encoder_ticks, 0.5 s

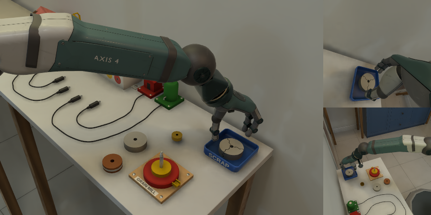R joints -2 53 55 35 0, 817 36 68, 0 0 -100, 100 3 0, 65, tips 15 7 125, 24 87 125, 7 87 125. Torso joints 491. Base. Camera 510 -467 577, 21 76 -61, 97 -25 2
2030,2651,2671,2446,2049,65,15,7,125,24,87,125,7,87,125,491,0,0,2048

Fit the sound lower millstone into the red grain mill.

1991,2423,2996,2353,2048,66,15,6,125,24,88,125,7,87,125,491,0,0,2048
